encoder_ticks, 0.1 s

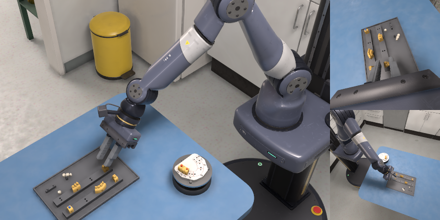R joints 23 41 91 -119 -19 -79, 615 -169 63, 65 2 -76, 3 -100 0, 24. Torso joints 513. Base. Camera 985 540 1061, -45 -54 -72, -77 64 0
2311,2516,3089,697,1837,1147,24,513,0,0,2048

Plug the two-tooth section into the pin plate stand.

2311,2522,3090,715,1840,1128,24,513,0,0,2048
